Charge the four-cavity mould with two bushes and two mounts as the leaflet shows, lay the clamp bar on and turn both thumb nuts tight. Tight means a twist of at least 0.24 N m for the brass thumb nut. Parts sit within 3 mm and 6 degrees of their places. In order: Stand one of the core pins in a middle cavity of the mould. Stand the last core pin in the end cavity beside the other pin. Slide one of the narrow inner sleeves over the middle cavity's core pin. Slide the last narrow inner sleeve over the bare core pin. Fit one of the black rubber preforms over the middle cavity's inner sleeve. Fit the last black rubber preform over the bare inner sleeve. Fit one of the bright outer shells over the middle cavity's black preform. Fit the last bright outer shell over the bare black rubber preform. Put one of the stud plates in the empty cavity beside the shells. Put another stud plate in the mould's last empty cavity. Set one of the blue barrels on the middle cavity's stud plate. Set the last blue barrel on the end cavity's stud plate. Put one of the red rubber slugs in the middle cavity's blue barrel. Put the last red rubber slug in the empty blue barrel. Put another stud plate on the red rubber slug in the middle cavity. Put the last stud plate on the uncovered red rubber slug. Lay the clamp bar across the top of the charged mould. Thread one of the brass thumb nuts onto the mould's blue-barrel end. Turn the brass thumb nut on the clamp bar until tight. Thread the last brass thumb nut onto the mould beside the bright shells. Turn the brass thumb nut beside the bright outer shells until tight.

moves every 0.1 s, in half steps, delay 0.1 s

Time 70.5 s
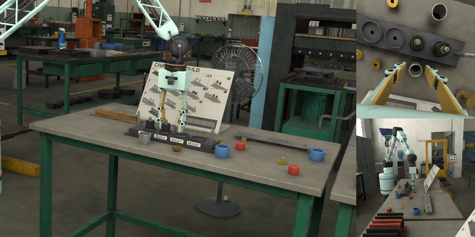C513 R499613683500600500406500534070e417444668

hold
hold
hold
hold
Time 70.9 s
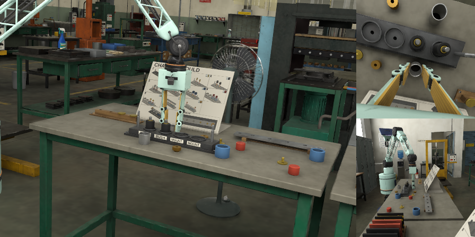C513 R499613683500600500406500534042e417444668

hold
R500492500
R500482500
R500462500
R500446498
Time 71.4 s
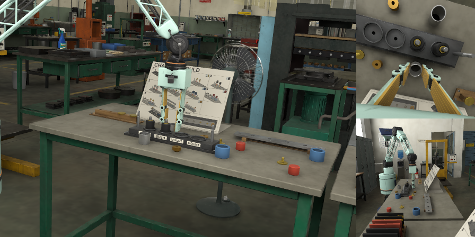C513 R499610683500600500406500534042e416444668

R497424490500498500500
R494416481500490502500
R494432477500468502500
R494460479500448502500
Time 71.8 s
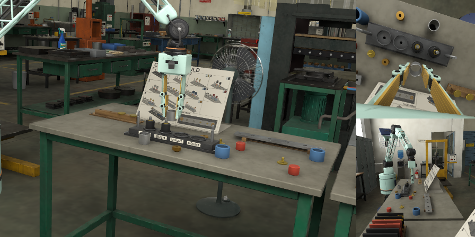C513 R498594680501600500404501528042e408436666

R494476477500436502500
R495478475498434502500
R493482473498436500500
R491486471500436500500
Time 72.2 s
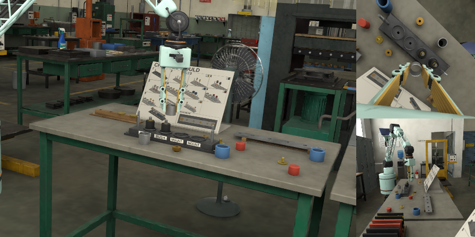C513 R497589675500600500402500482042e405432663

R491490469500436500500
R493494471500436502500
R493498473498436502500
R493498475498436500500
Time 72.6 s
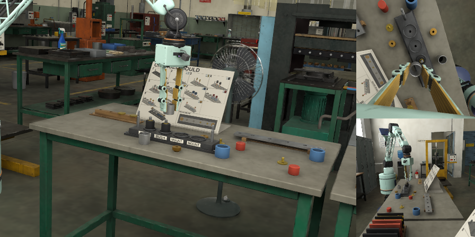C513 R495587669500600501421500438042e403430659

R494500481500440500500
R496504483500448500500
R496518481498468500500
R492528477498486500500
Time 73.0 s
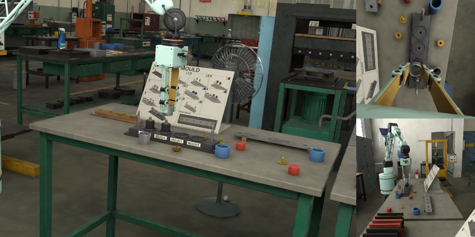C513 R494588665500600500453500412042e402430657

R496530485
R499522494
R500512500
hold
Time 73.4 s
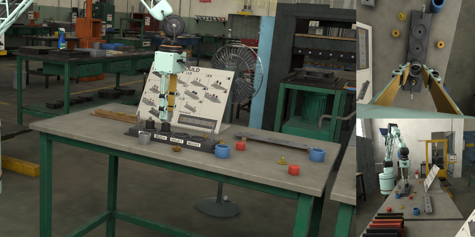C513 R493594662500600500456500410042e404431655

hold
hold
hold
R500498500500498500500
hold
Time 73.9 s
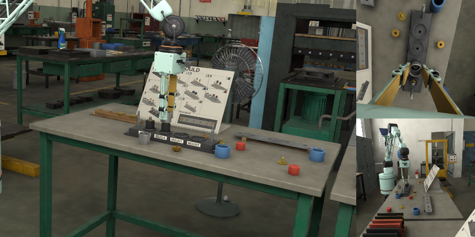C513 R493594662500600500456500410042e404432656

hold
R500500500
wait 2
R500502500
R502504502
R502508502
R500510500
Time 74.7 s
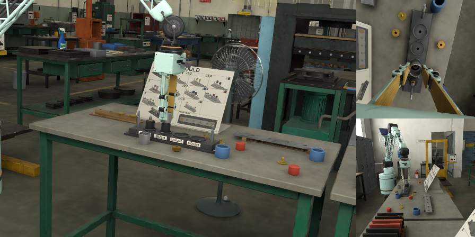C513 R494594662500600500456500410042e405432656

R500512500
R500510500
R500510500
R500512500502500500500
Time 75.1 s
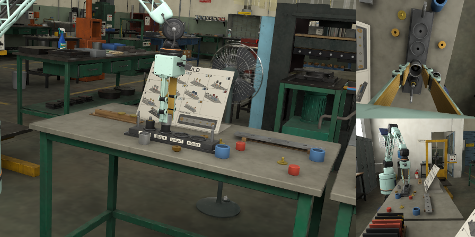C513 R494596662500600499456500410042e406433656

R500512500
R500510500
R500510500
R500512500
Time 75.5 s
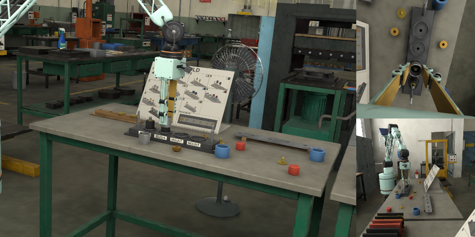C513 R494599662500600500456500410042e407434656

R500512500
R500510500
R500508500
R500510500
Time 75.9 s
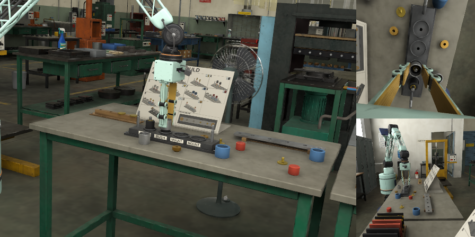C513 R494602662500600500456500410042e409435656

R500510500
R500510500
R500510500
R500510500
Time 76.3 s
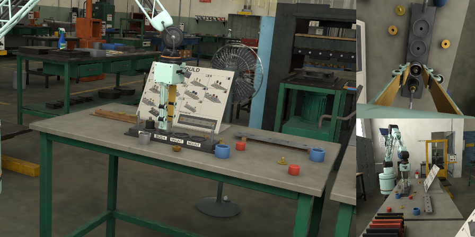C513 R494604662500600500456500410042e410436656

R500506500
hold
hold
R500502500500500500515
R500502500500500500512
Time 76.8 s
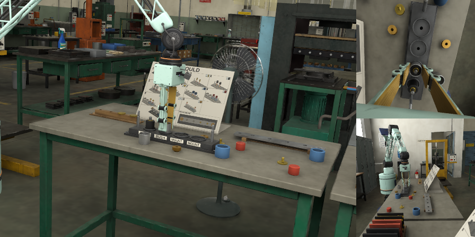C513 R494605662500600500456500410042e411437656

hold
hold
R500494500
R500484500
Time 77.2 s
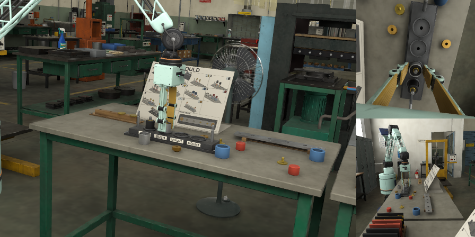C513 R494605662500600500456500410054e411437656

R500470500
R500462500
R494452495
R485444488
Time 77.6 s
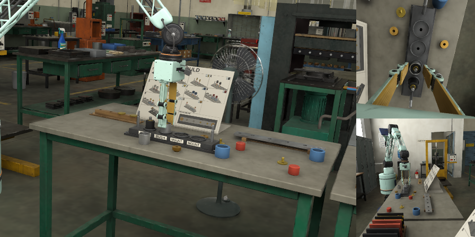C513 R494600662500600500456500410054e408434656

R478452480500514500503
R476470477500540500500
R471490473500560502505
R465500468500568502500
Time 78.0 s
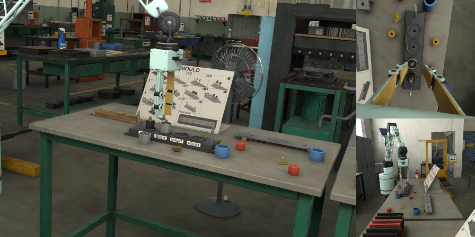C513 R490591659501600500445501417057e400428653

R462506464500568502504
R460512463500568502500
R461516466500568502504
R467518470500568502500
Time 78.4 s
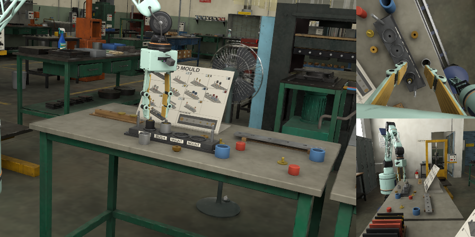C513 R482592652501600501411501454065e396425649

R471528475498554502500
R473538475498530502500
R478542481500512502500
R489534491500504502500
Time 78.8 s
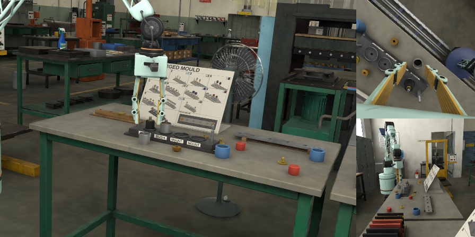C513 R475597646501600500400501491070e396425646

R498520498
hold
hold
hold
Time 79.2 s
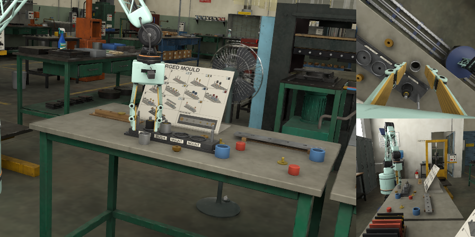C513 R474603644500600500400500493070e399427646

hold
hold
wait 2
R500518500
R500536500
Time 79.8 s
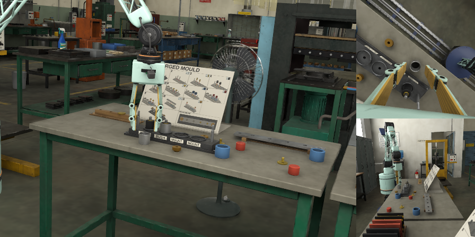C513 R474603644500600500400500493070e399427646

R502546500
R500536500
R500526500
R500518500
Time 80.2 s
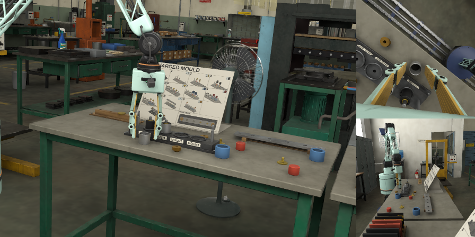C513 R474611644499600500400499493070e404431646

R500508500
hold
hold
R500500500500500500464
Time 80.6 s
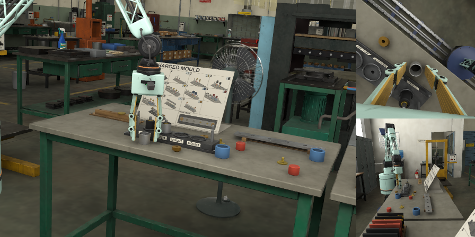C513 R474613644500600500400500493070e405432646

hold
hold
hold
hold
hold
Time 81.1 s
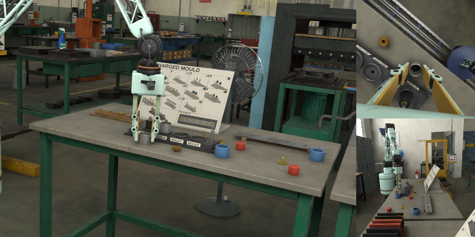C513 R474613644500600500400500493043e405432646

hold
hold
R500492500
R500482502
R500462504
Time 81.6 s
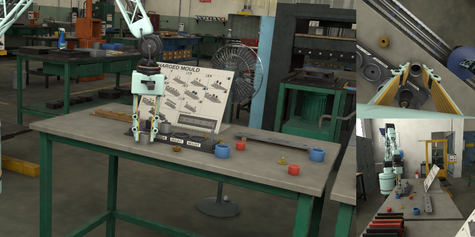C513 R474612644500600500400500493043e405432646

R501448506500498500500
R502434516500490500500
R503430528500478500500
R504440539500460502500
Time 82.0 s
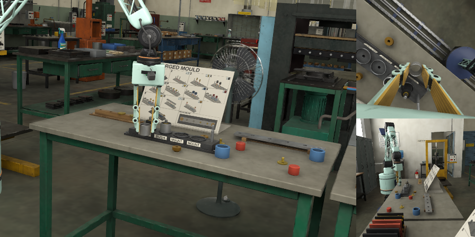C513 R474602646501600500401501490043e398426647

R508458541500444502500
R507472545500436502500
R507474547500434500500
R507478549502434500500
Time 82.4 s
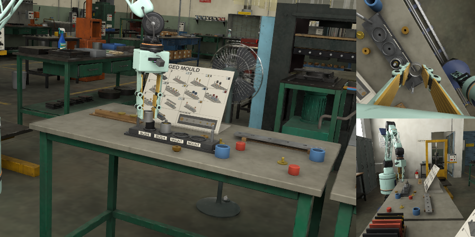C513 R475592655500600499411499454043e393423652

R505484547502436500500
R506492541502440500500
R504498533502448500500
R505512529502468500500
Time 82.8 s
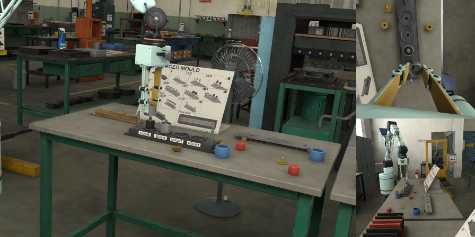C513 R476588665500600499443499418043e391422657

R503522528502486500500
R502526520
R501522506
R500512500
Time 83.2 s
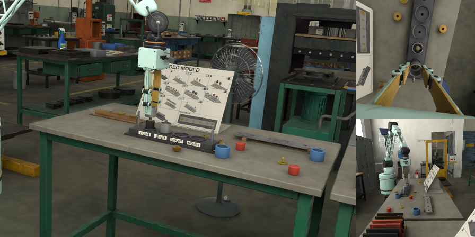C513 R477592670500600499456499410043e394424660

hold
hold
hold
hold
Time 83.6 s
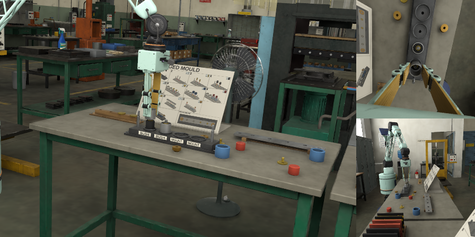C513 R477594670500600500456500410043e395425660

R500500500
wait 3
R500500500
R502504500
R502506498500498500500
R502508498
R500510500
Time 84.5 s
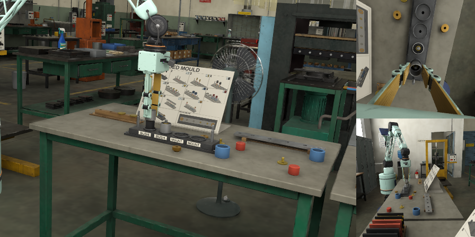C513 R477595670500600500456500410043e396425660

R500512502
R500510500
R500508500
R500510500
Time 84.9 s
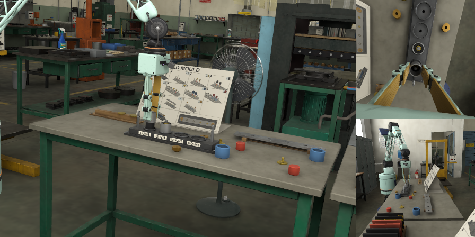C513 R477597670500600500457500410043e397426660

R500512500
R498512500
R498510500
R500510500
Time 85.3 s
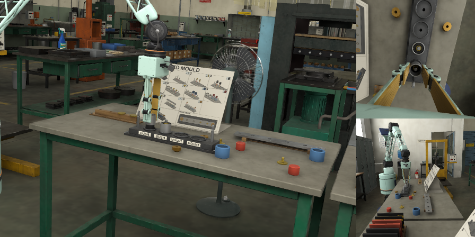C513 R477600670500600500457500410043e399427660

R500510500
R500512500
R500510500
R500510500
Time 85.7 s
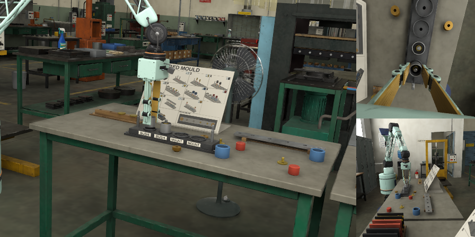C513 R477602670500600500457500410043e400429660

R500510500
R500510500
R500510500
R500508500
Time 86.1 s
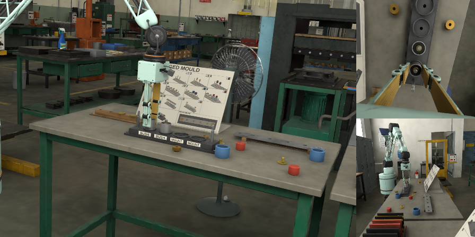C513 R477604670500600500457500410043e402430661

hold
hold
R500500500500500500515
R500500500500500500512
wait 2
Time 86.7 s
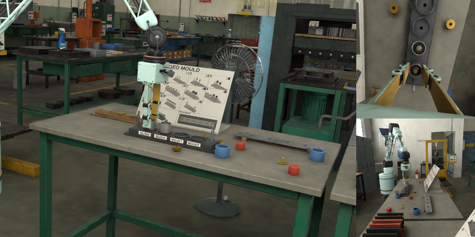C513 R477605670500600500457500410043e402430661

hold
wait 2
R500490500
R500478500
R500466500
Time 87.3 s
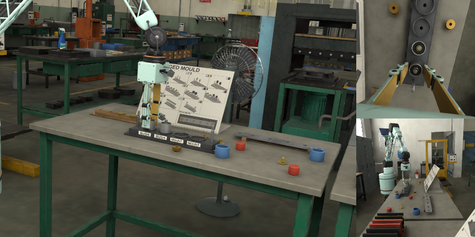C513 R477605670500600500457500410055e402430661

R500458502
R495446510
R489438523
R480446550
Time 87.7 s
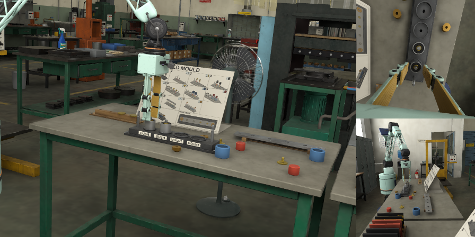C513 R477596671500600500457500410055e396425660

R472462575500500500503
R464486593
R459500596500500502504
R461512596
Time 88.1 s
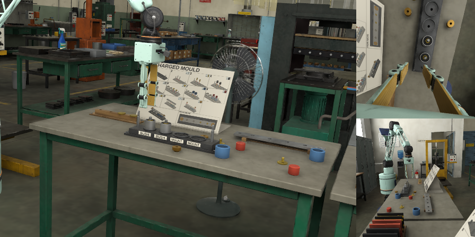C513 R471587685501600500456500410058e388420667

R464516595
R462518594
R462522594504500502504
R464528591
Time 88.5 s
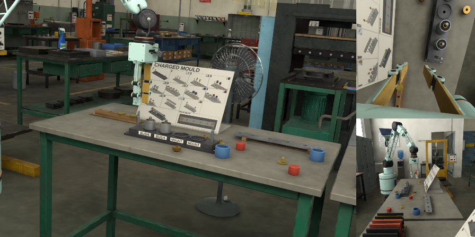C513 R463590705501600498456499410059e385421678

R467536583
R473542565
R481544546
R491538523
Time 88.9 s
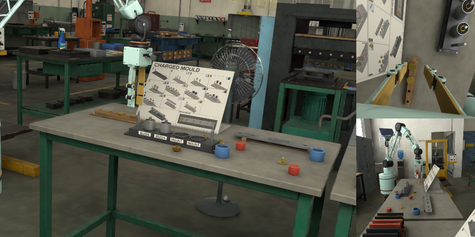C513 R456597723500600498456498410063e385424689

R497526508
R500512498
hold
hold
